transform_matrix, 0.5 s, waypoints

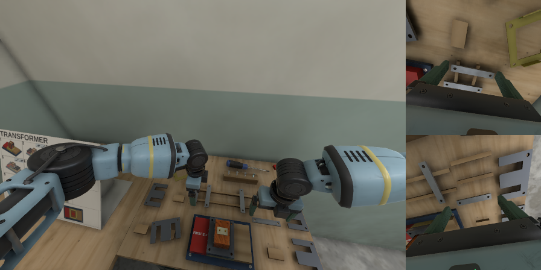R 400 -225 51, -1 -1 -100, -16 -99 1, 106. L 512 28 22, 0 1 -100, 99 -16 0, 106. Head 0 38. Camera 182 0 564, 79 0 -62, 0 -100 0
right matrix: 0.988 -0.155 -0.006 0.400 -0.155 -0.988 -0.009 -0.225 -0.004 0.010 -1.000 0.051; gripper: 0.106
left matrix: 0.156 0.988 0.005 0.512 0.988 -0.156 0.010 0.028 0.011 0.003 -1.000 0.022; gripper: 0.106
head: 0.000 0.665

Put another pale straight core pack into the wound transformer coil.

right matrix: 0.989 -0.148 -0.003 0.399 -0.148 -0.989 -0.009 -0.224 -0.002 0.009 -1.000 0.014
left matrix: 0.156 0.988 0.005 0.511 0.988 -0.156 0.010 0.028 0.011 0.004 -1.000 0.022
